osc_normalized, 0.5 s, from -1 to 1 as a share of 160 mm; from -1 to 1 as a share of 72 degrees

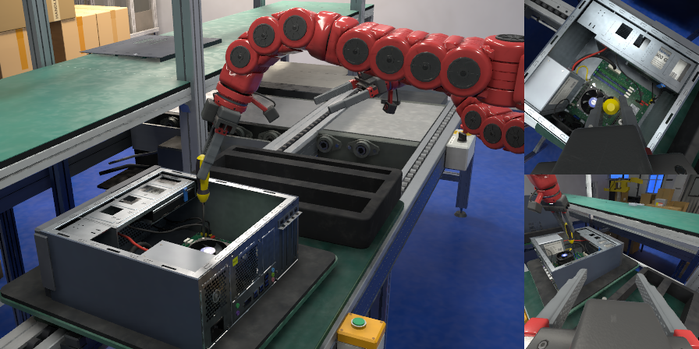R 702 -183 1127, 70 64 -32, 67 -74 -4, 80. L 818 190 1080, 34 22 -91, 59 -81 2, 23. Camera 237 1121 1518, 40 -83 -38, -90 -43 -1

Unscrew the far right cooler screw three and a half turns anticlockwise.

[-0.002, 0.006, 0.001, 0.000, 0.000, 0.000, -1.00, -0.003, 0.003, 0.045, 0.004, -0.001, -0.001, 1.00]
